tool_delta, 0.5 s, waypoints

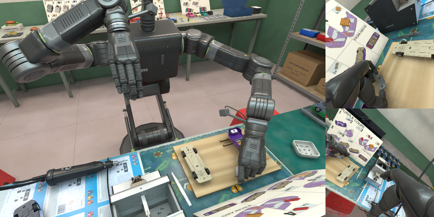R -88 260 452, 0 100 0, 29 0 -96, 96, tips 15 -12 123, 21 106 124, 4 106 125, -13 107 122, -28 104 102. L 244 547 350, 0 100 0, 33 0 94, 31, tips 16 -15 107, 16 -78 107, 6 -44 74, -10 -40 66, -22 -39 59. Base. Camera 1312, -1 61 79, 100 2 0

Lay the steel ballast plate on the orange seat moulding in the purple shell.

R499500500500500500500 L500500506500501499499t500500500i500500500m500500499r500500500l500500500 B500500500
